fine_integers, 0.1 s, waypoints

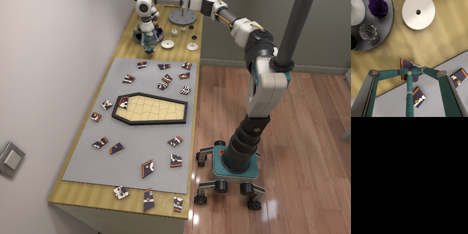R 622 -471 61, 1 -6 -100, -48 87 -6, 6, tips 0 -10 198, 8 5 198, -8 5 199. Base. Camera 340 686 920, 6 -59 -80, -100 -10 -1
62250,-47117,6068,7843,-30382,917,620,0,-953,19829,811,473,19826,-796,534,19869,0,0,0

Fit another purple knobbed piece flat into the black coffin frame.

63226,-31456,7746,3387,-31110,876,282,0,432,19340,-874,-534,19037,1055,-668,18975,-2,0,-1
